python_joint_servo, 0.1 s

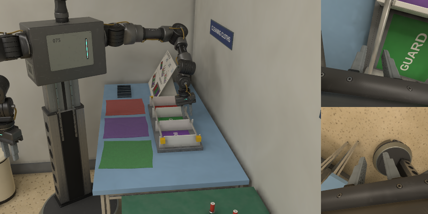R joints 103 56 -125 126 -66 -8 36, 390 -370 974, 0 0 -100, -86 -51 1, 35. L joints 75 85 -113 109 -53 -23 -97, 314 581 872, 7 15 -99, -46 -87 -17, 32. Torso joints 836. Base. Camera 1580 -492 1662, -75 52 -41, 57 82 1
right.servo_j([1.796, 0.984, -2.178, 2.204, -1.161, -0.137, 0.620])
right.gripper.move(0.035)
left.servo_j([1.312, 1.476, -1.975, 1.910, -0.930, -0.397, -1.689])
left.gripper.move(0.032)
torso.move(0.836)
base.move(0.000, 0.000, 0.000)

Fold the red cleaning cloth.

right.gripper.move(0.030)
